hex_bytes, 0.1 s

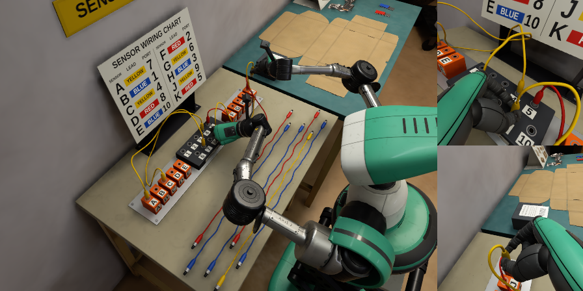R 153 756 999, -61 70 36, 51 0 86, 2, tips 15 35 124, 16 58 126, 6 45 63, -11 43 56, -22 42 50. L 7 890 798, -25 72 65, 93 0 37, 0, tips 20 -37 124, 16 -59 126, 7 -45 63, -10 -43 56, -22 -42 51. Base. Camera 1805, 1 78 63, 100 -2 0

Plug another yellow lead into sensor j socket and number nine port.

800800800800800800FFF8008008008008008008008008008008008008008008008218007E0800800800FED800800800800800800800800800800800800800800800800800800
